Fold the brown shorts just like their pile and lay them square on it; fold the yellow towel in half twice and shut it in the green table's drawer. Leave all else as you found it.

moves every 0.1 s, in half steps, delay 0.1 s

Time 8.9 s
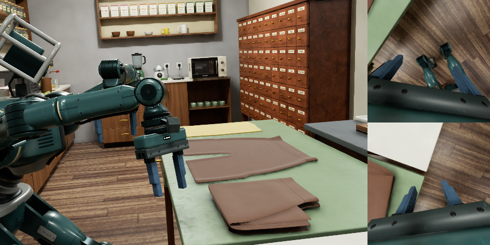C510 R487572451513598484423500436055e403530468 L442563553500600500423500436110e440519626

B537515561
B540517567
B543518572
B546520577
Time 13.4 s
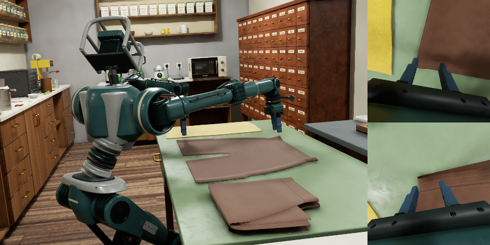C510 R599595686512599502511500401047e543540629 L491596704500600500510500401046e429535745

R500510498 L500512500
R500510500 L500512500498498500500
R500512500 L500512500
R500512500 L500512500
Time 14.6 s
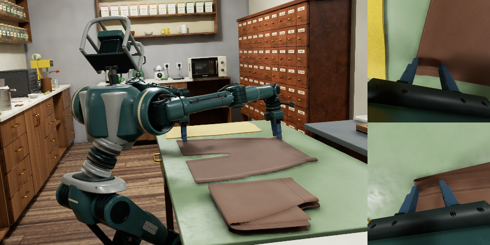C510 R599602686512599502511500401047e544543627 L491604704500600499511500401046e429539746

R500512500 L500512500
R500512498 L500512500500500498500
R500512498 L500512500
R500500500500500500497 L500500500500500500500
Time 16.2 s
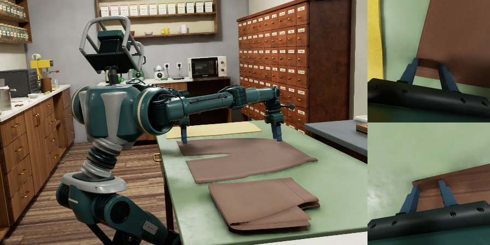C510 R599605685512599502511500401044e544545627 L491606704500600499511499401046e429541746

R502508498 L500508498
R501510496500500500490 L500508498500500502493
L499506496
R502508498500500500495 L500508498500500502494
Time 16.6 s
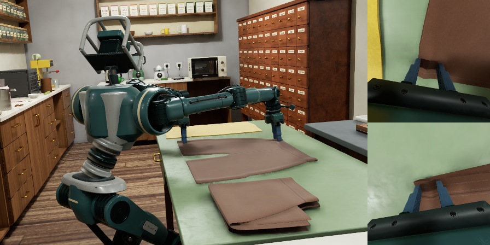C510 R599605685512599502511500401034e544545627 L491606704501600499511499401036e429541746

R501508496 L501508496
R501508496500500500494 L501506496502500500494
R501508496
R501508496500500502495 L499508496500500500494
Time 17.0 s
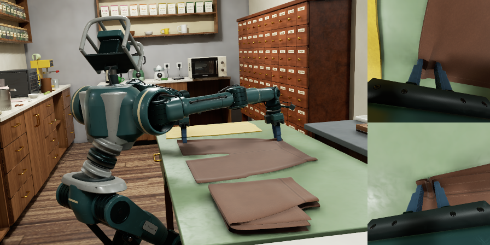C510 R599605684513599502511500401024e545545626 L491606703500600500511500401025e430541746

hold
R501508496500500500495 L499506496500500502495
L499506494
R501510496500500500495 L501508494500500502494
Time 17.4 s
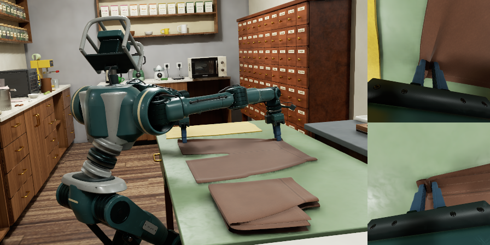C510 R599605684512599502510501401015e545545625 L491606702501600500511500401015e430541746

R503508493
R501508494498500500495 L499506496500500500495
R503508493498500500495 L499506494498500500495
R503510491 L501506492
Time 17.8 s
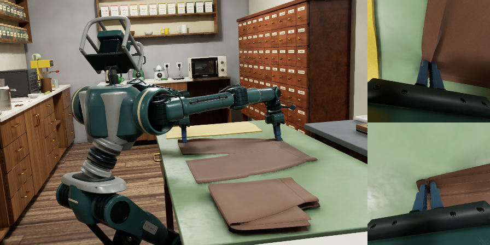C510 R599605683512599502511501401009e545545624 L491606702501600500512500401003e431541745

R503510491
hold
R501508496 L500508498
hold
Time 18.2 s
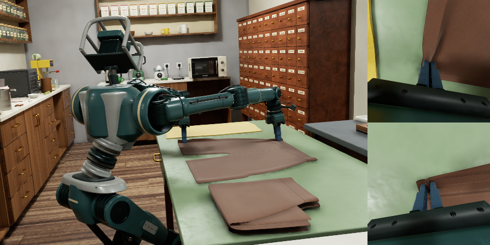C510 R600605682512599502511501401009e545545623 L491606701501600499512499401003e431541745

hold
hold
R501502496502500498500 L499496496500502502500
R501494496503500495500 L501484494
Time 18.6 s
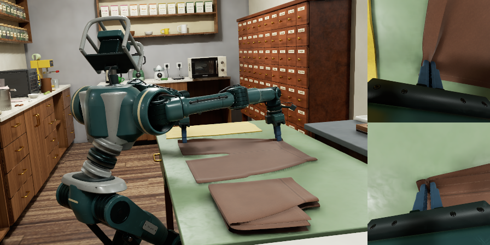C510 R600605682512599502511501401009e545545623 L491606701501600499512499401003e431541745

R503482493505500493500 L502466489
R501472494509500492500 L502452488
R501466492511500490500 L502446486
R500468490511500490500 L502448486502502500500
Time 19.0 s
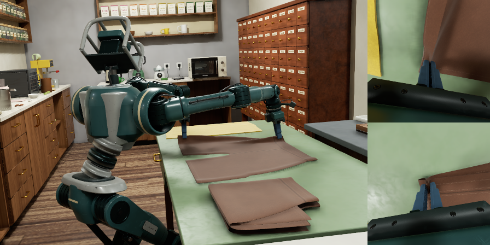C510 R600601681517598507511505401009e546543617 L492598698500600499511499401003e432538744

R500468490510500488500 L501448484
R500470490510502488500 L501448482
R500470488510502488500 L503450479e507468483
R500472486512502488500 L505450479500500502500
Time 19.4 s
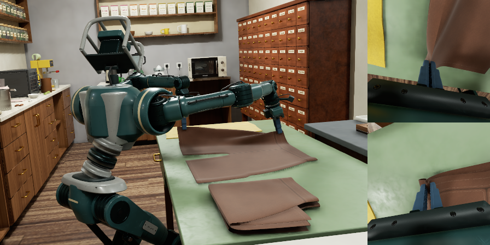C510 R600594678526596514511512401009e546540608 L492587695500600500510500401003e433532741

R499472484512502488500 L504452477
R499474484512502488500 L504452475
R499474484512502486500 L504454473
R499476482514502486500 L505456471
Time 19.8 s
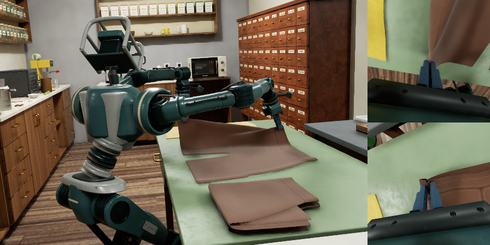C510 R600588675534591522511520403009e546539598 L493576690499600500510500401003e435526737

R501476480514504488500 L505458469
R500478478514504488500 L505460467
R499482480511502490500 L505468471
R500488486509502492500 L504478477
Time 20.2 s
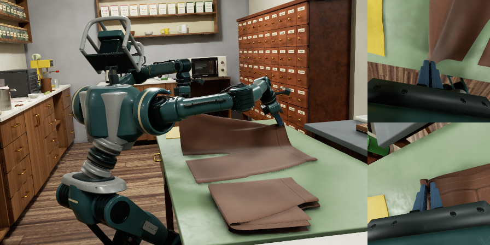C510 R600583671544585530511528405009e544540587 L494567683499600500510500401003e438522732

R501494494 L502488489
hold
L500500500
hold
hold
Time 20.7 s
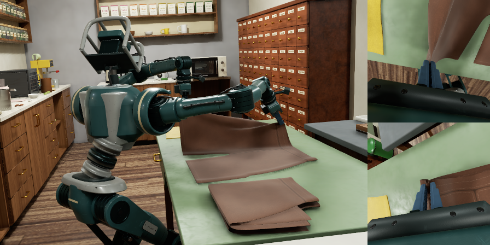C510 R600582669545583532511531405009e543541584 L495565681499600500510500401003e439520729

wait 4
B497496500
B491490500
B485483500
B479477500
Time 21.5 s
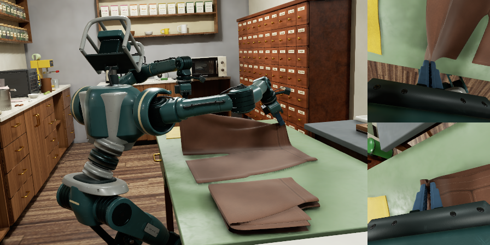C510 R600582666545583532511530405009e543541582 L495565678499600500510500401003e439520727

B475472500
R500500498 B472468500
B470466500
B469465500
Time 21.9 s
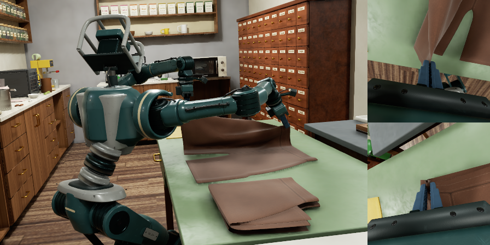C510 R602582650545583532511531405009e545541567 L497565661499600500510500401003e441520712

B469465500
B471466500
B473470500
R500500502500500498500 B477474500
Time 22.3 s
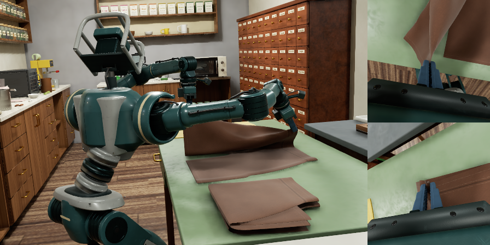C510 R604582630545583532511531405009e547541547 L500565642499600500510500401003e443520693

B482479500
B488485500
B493492500
hold
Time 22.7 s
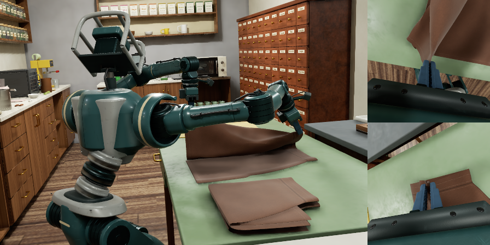C510 R606582620546583532511531405009e549541535 L501565631499600500510500401003e445520680

hold
hold
hold
hold
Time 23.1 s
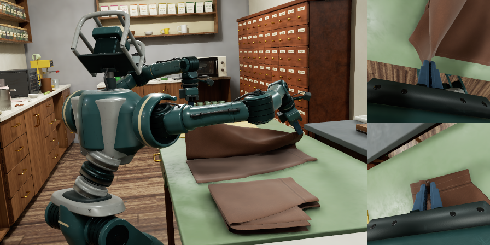C510 R605582620546583532511530405009e549541534 L501565631499600500510500401003e445520680

hold
hold
hold
hold
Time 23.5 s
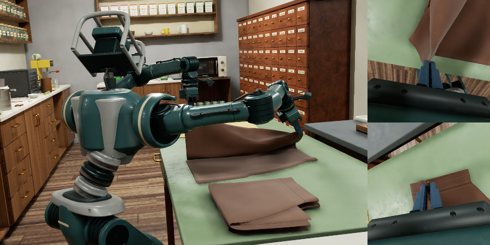C510 R605582620546583532511530405009e549541534 L501565631499600500510500401003e445520680

hold
hold
hold
R500500502 L500500502
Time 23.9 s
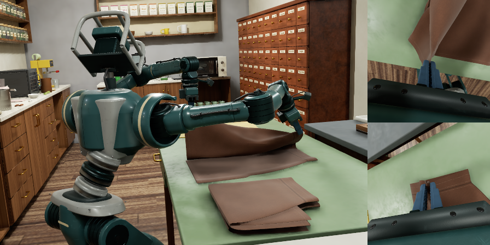C510 R605582620546583532511531405009e549541534 L501565631499600500510500401003e445520679

R499500504 L499500506 B499499500
R499500508 L499500508 B498497500
R500500510 L499500508 B497496500
R500500510 L500500510 B496496500
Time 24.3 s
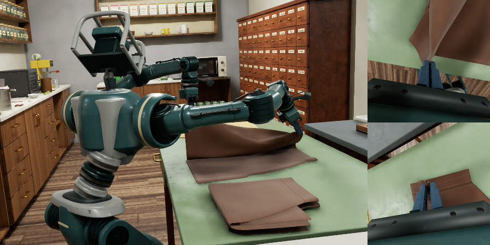C510 R605582620546583532511530405009e549541534 L501565631499600500510500401003e445520679

R498500512 L498500512 B495495500
R498498514 L496498515 B495494500
R499500516 L497500517 B495493500
R499500518 L497500521 B494493500
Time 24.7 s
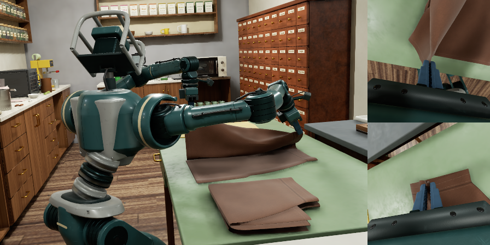C510 R605582620546583532511531405009e550541533 L501565631499600500510500401003e444521678

R497498521 L497500521 B493492500
R496498523 L498498523 B492491500
R496500525 L498500525 B492491500
R498502525 L498500525 B492490500
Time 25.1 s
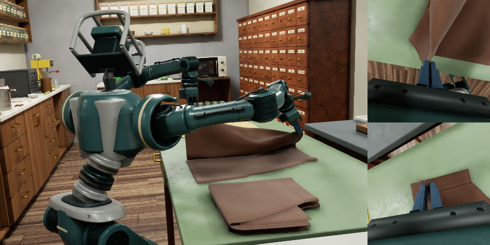C510 R605582620546583532511530405009e551540533 L501565631499600500510500401003e442521676

R496500527 L496500527 B491490500
R497500529 L497500529 B491489500
R497498529 L497500529 B490488500
R497498531 L497498531 B490488500
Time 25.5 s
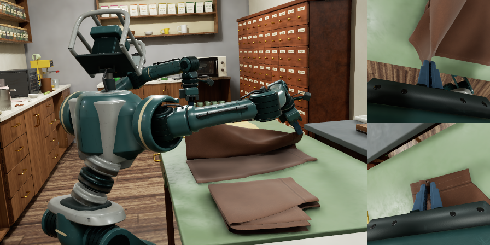C510 R605582620546583532511530405009e553539532 L501565631499600500510500401003e441522674

R497500531 L497500531 B489488500
R495498533 L495500533 B489487500
R495500533 L495500533 B489487500
R497500533 L497498533 B489487500
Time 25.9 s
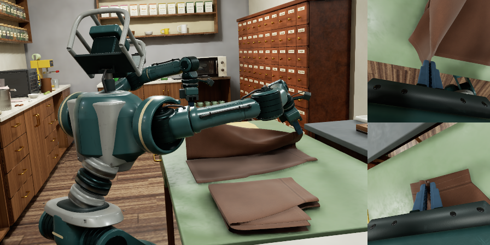C510 R605582620546583532511530405009e554539532 L501565631499600500510500401003e439523670

R496500535 L496500535 B489487500
R496498535 L496500535 B489486500
R495500533 L495500533e482496511 B489486500
R496500535 L497498533 B488487499
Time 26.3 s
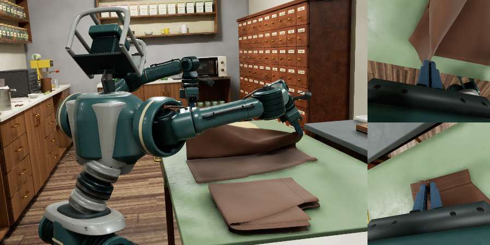C510 R606582620546583532511530405009e556538531 L501565631499600500510500401003e436525666

R495500533 L495498533 B488487499
R495500533 L496500535 B489487500
R497500533 L498500535 B489487501
R498500535 L497500533 B489487500
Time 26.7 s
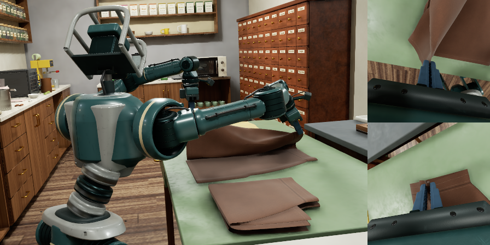C510 R605582619546583532511530405009e556538531 L501565631499600500510500400003e434525661

R495498533 L495500531 B489487500
R495498531 L497498531 B490488500
R497500531 L497500531 B490488500
R497500531 L495500531 B490488500
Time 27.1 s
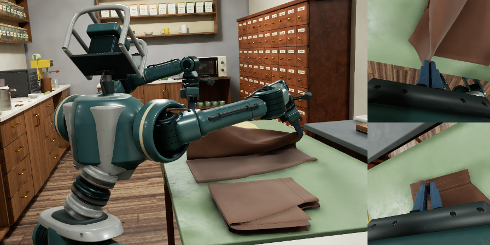C510 R606582620546583532511530405009e556538531 L501565631499600500510500401003e432526656

R496500527 L497500529 B490489500
R496500527 L498498527 B491490500
R496500527 L498500525 B492490500
R498500525 L498500523 B492490500
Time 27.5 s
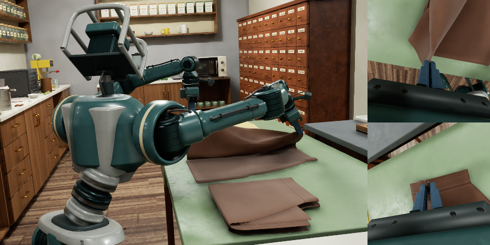C510 R605582620546583532511531405009e555538531 L501565631499600500510500401003e431526651

R497500521 L498500523 B493491500
R497498519 L497498521 B493492500
R499498518 L497500519 B494493500
R499500516 L497500517 B494494499
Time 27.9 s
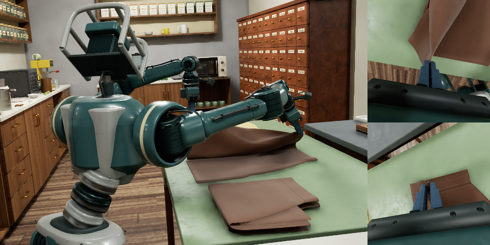C510 R606582619546583532511531405009e554538531 L501565631499600500510500401003e430527647

R498500514 L498500514 B495494499
R498500514 L498500514 B496495500
R500500512 L500500510 B496495501
R499500508 L500500510 B497496500
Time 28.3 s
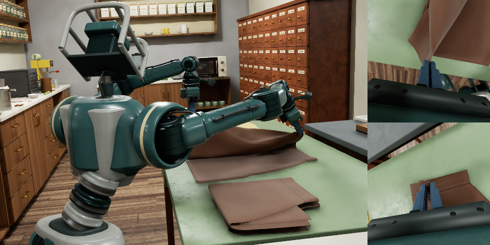C510 R606582619546583532511531405009e553539531 L501565630499600500510500400003e430528644

R499500506 L499500506 B498497500
hold
L498500502
R500498500
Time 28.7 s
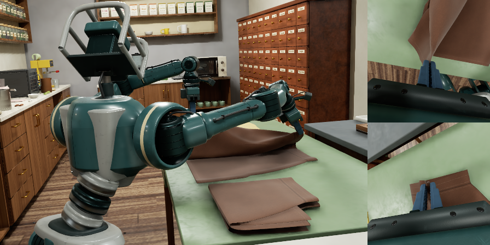C510 R606582619546583532511531405009e553539532 L501565631499600500510500401003e430528643

hold
hold
L500500500
hold
R500500500 L499488494
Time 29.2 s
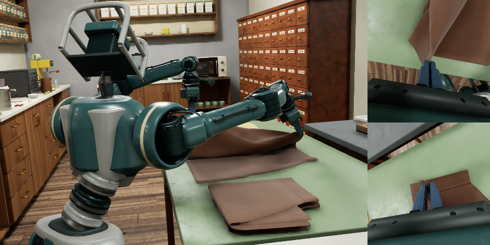C510 R606582619546583532511531405009e553539532 L501565631499600500510500401003e430528643

L500474486e502476489
R498500498502500500500 L500458474502498500500e503456481
L500448464504496499500e506454477
R498498498502500502500 L501452455e508456474
